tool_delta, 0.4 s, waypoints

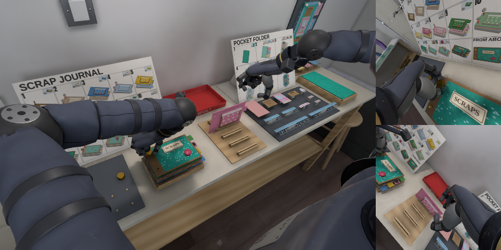R 234 380 556, 0 100 0, -77 0 64, 23, tips 16 20 107, 17 74 107, 6 44 74, -10 40 66, -22 39 59. L -97 519 413, 0 100 1, 99 0 -11, 17, tips 15 -30 124, 24 -61 125, 6 -63 125, -10 -43 56, -22 -42 51. Base. Camera 598, 4 69 72, 100 -6 0

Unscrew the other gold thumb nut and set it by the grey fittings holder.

R500500500500500500499t500500500i500500500m500500500r500500500l500500500 L499500499501499422485t503486496i499507497m500506498r500500500l500500500 B500500500
